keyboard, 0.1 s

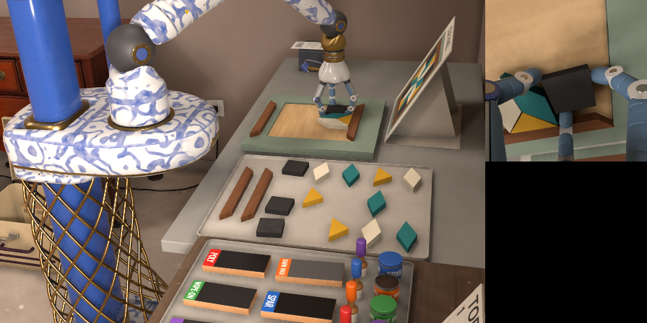R 216 760 1740, 1 100 0, 87 -1 49, 64, tips 0 -41 146, 36 20 147, -34 19 147. Base. Camera 1594, -3 46 88, 100 7 0

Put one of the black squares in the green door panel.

> z3
